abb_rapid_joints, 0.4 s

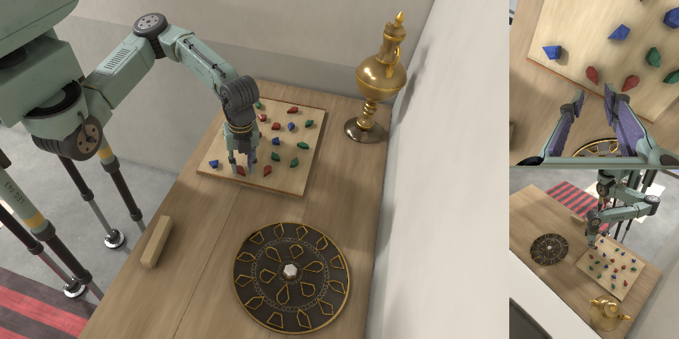R joints -96 100 83 123 -101 -90 24, 562 217 69, 1 0 -100, 79 61 1, 34. Torso joints 603. Base. Camera 862 -341 794, -28 59 -76, 90 43 0
MoveAbsJ [-95.6,99.7,83.3,123.1,-101.5,-89.9,24.2], vmax, fine, tool0;
g_MoveTo 33.8;
Set_torso [602.5];
Set_base [0.0,0.0,0.0];

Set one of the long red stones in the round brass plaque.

MoveAbsJ [-98.8,98.5,85.4,124.1,-99.7,-89.3,24.3], vmax, fine, tool0;
